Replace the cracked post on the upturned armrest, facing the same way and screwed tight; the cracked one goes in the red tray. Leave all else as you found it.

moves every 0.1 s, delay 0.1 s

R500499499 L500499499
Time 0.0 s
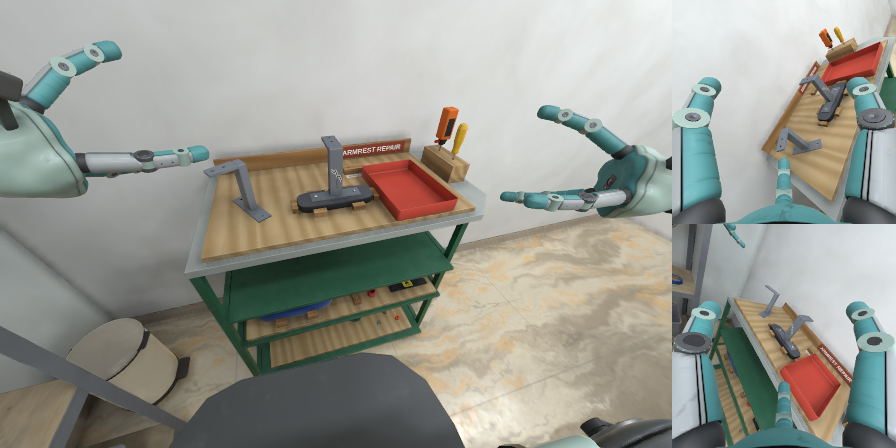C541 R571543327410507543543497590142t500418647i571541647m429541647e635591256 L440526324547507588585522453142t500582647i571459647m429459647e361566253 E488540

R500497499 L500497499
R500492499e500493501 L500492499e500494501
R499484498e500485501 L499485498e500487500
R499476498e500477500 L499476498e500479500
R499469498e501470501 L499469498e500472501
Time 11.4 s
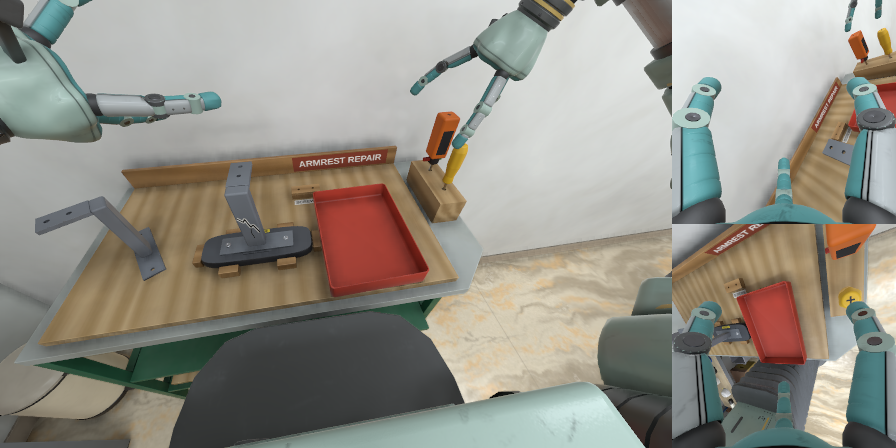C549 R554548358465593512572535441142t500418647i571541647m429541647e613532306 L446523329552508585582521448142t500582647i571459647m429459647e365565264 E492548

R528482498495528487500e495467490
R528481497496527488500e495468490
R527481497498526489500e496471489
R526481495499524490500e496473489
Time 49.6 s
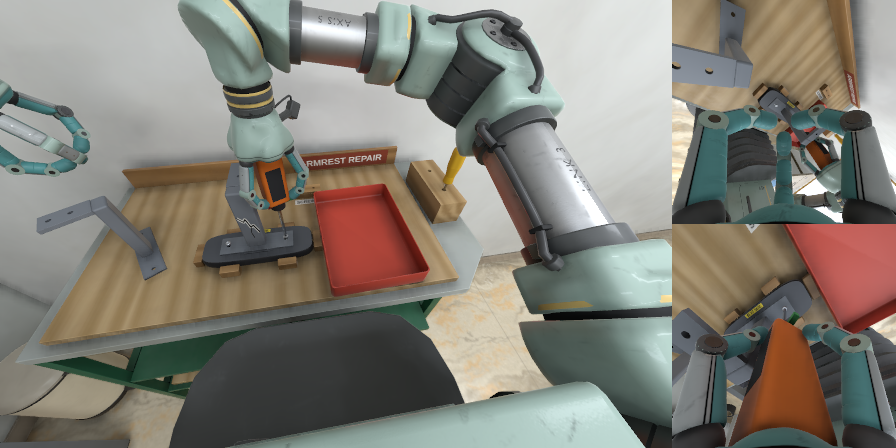C549 R471571329499600501557502418042t500472645i528516646m477512646e542523326 L399553328539588527496473596018t500517632i515491633m485492633e363547261 E492548

R501506499500500500500
hold
hold
hold
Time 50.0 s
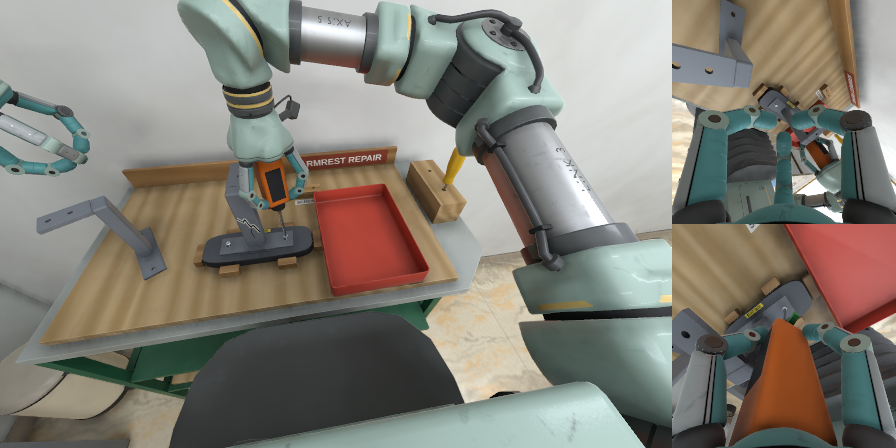C549 R471571328499600502556502417042t500472645i528516646m477512646e541523326 L399553328539588527496473596018t500517632i515491633m485492633e363547261 E492548

hold
hold
R501505500 L503500500
R501500500 L508504499498502501500
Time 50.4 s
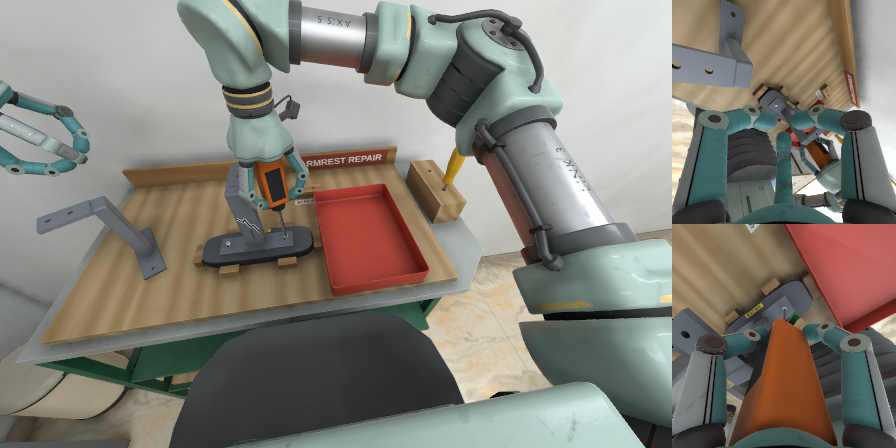C549 R471571328499600502556502417042t500472645i528516646m477512646e541523326 L399553328539588527496473596018t500517632i515491633m485492633e363547261 E492548

R502493499 L515510499495504502500
R506483499501500500500 L527521499492508504500
R513473498502501500500 L538532499490510505500
R530468497504501500500 L547542497488512506500
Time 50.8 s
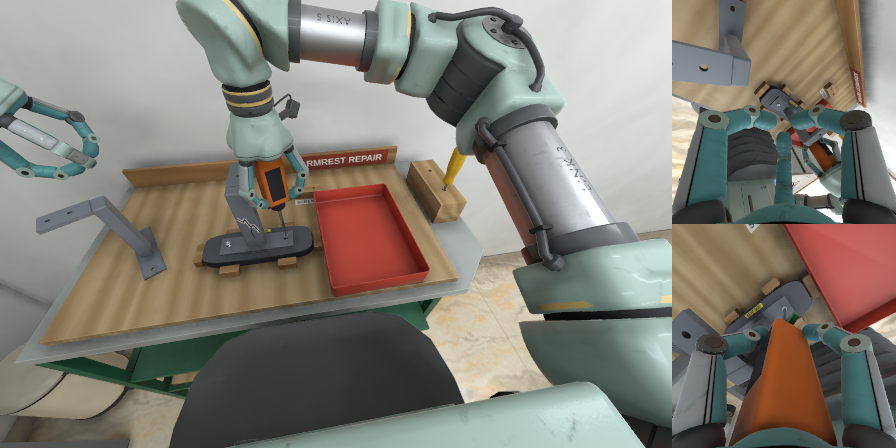C549 R472570328499600501556501417042t500472645i528516646m477512646e542522325 L402556327539590522499477597018t500517632i515491633m485492633e364547262 E492548

R549470495505502500500 L552548496487513506500
R564477495506502500500e537486497 L554552496486514506500e522523536
R572483495506502500500e566493495 L555553497486514506500
R575488496505502500500 L555555497486514506500
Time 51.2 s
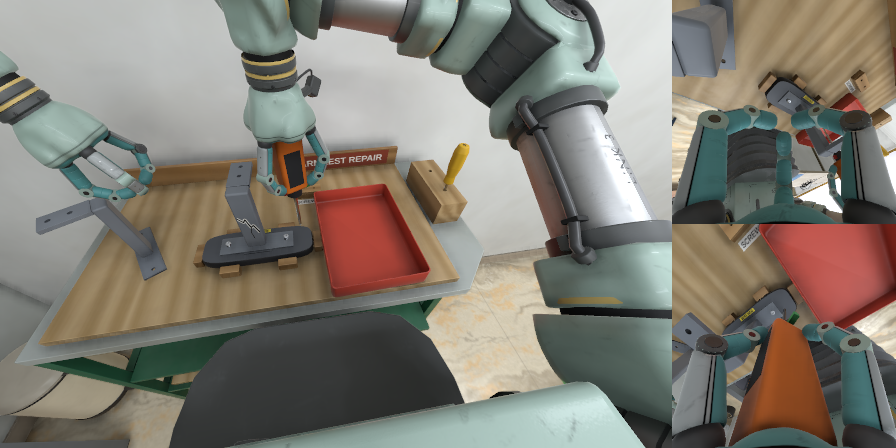C549 R483561328499600506555505417042t500472645i528516646m477512646e553516323 L417570326535594505513490599018t500517632i515491633m485492633e369551271 E492548

R576490496505502500500 L553555496487514506500
R576491495505502499500 L549553495487513505500
R576492495505502498500 L543549494488512505500
R576493495505502498500 L532540494490510504500
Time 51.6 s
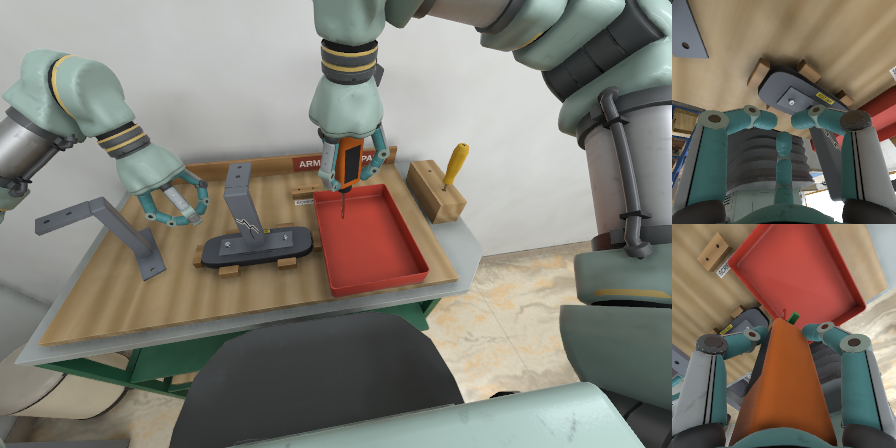C549 R506558327500599512553510416042t500472645i528516646m477512646e574515320 L433588325528595486528506596018t500517632i515491633m485492633e377559282 E492548

R576494495505501499500 L522530494493508503500
R575494495506501499500 L512518496496505502500
R575494494506502499500 L505508497498502501500
R575494495506502499500 L502502498
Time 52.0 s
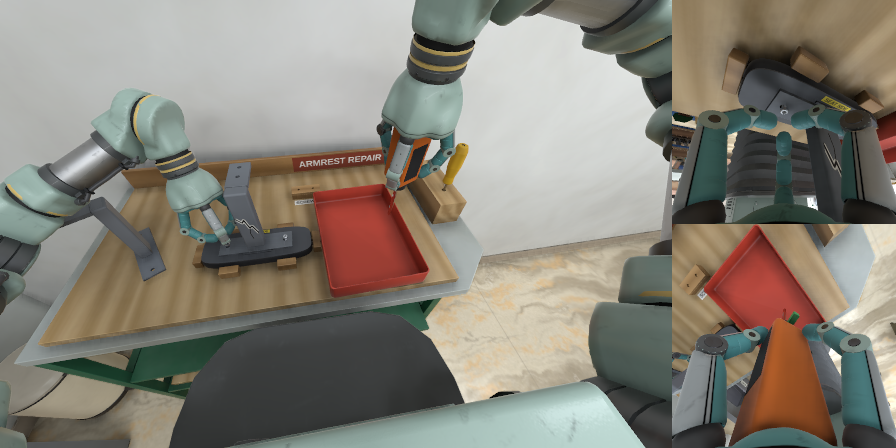C549 R529557326501598518552515416042t500472645i528516646m477512646e596515310 L441599323522594474537516592018t500517632i515491633m485492633e383564288 E492548

R574495495505502499500
R570495495505502499500
R563496495505502498500
R550496496505502498500
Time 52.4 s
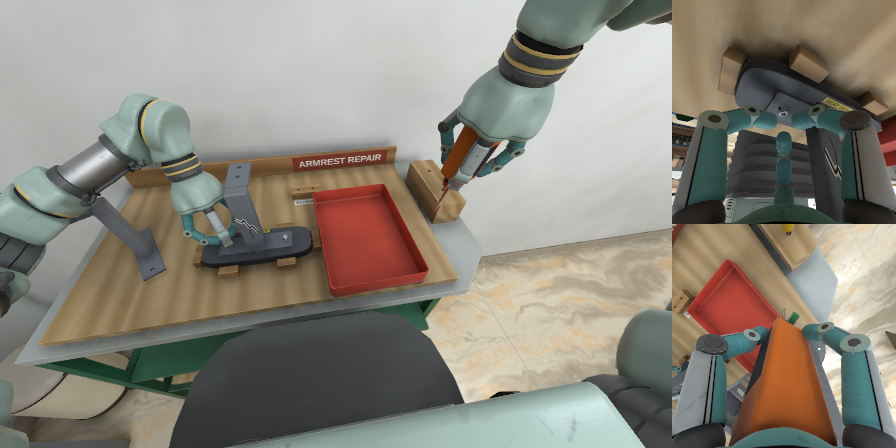C549 R552556326502597524551520416042t500472645i528516646m477512646e616519296 L441600323522594474537517591018t500517632i515491633m485492633e383564289 E492548

R536496497
R520497497
R509497498
hold
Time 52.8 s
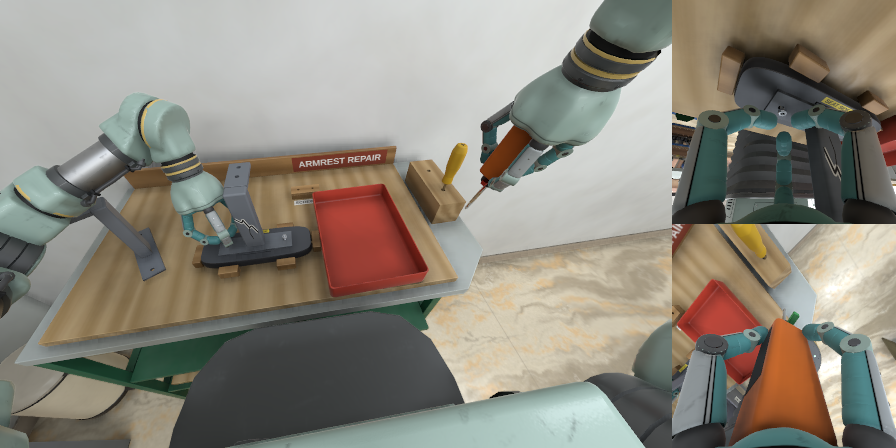C549 R566555325503596528549523416042t500472645i528516646m477512646e625523286 L441600323522594474537517591018t500517632i515491633m485492633e383564289 E492548

L499499499
hold
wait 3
R497497499 L498499499
hold
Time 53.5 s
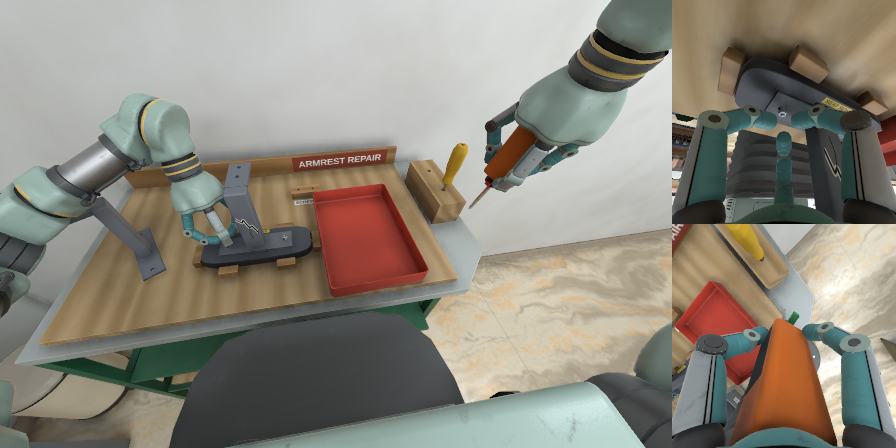C549 R566555325504596528549522416042t500472645i528516646m477512646e626523286 L441600323522594474537517591018t500517632i515491633m485492633e383564289 E492548

hold
R498498498
hold
R499498498
hold
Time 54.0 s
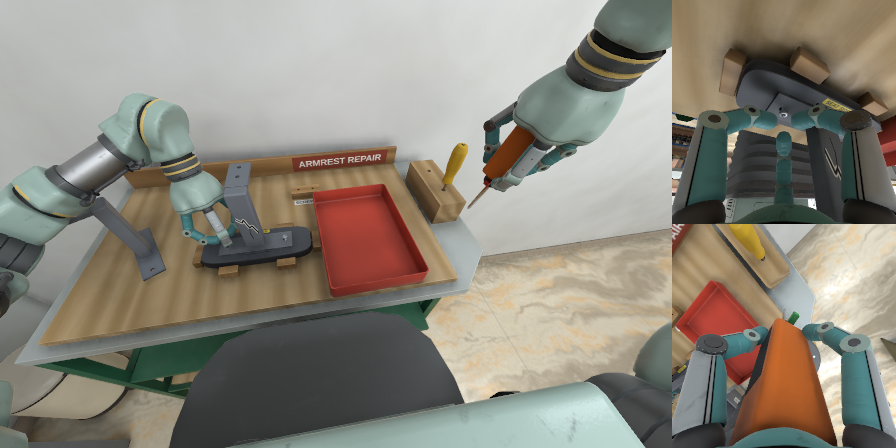C549 R566555325504596528549522416042t500472645i528516646m477512646e625523286 L441600324522594474537517591018t500517632i515491633m485492633e383564288 E492548

hold
L499502498
L499506498
L499509498
L500510498
L500509498
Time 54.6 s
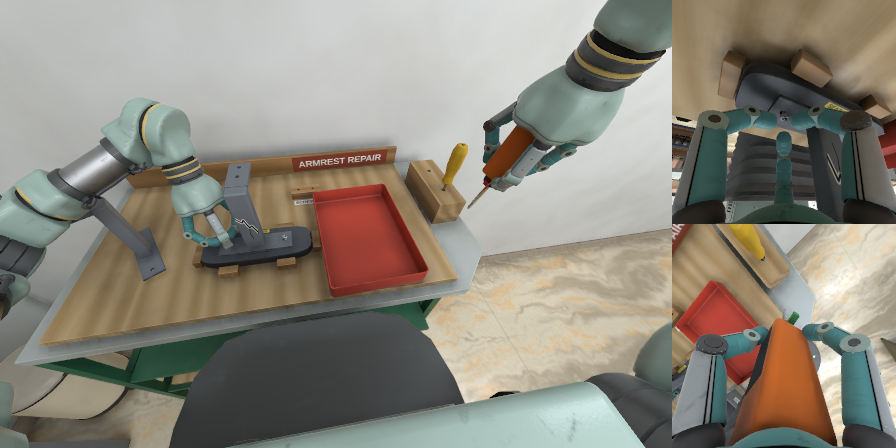C549 R566555325504596528549522416042t500472645i528516646m477512646e625523286 L441602323522594474537517591018t500517632i515491633m485492633e382565288 E492548

L500507498
L500504498
hold
hold
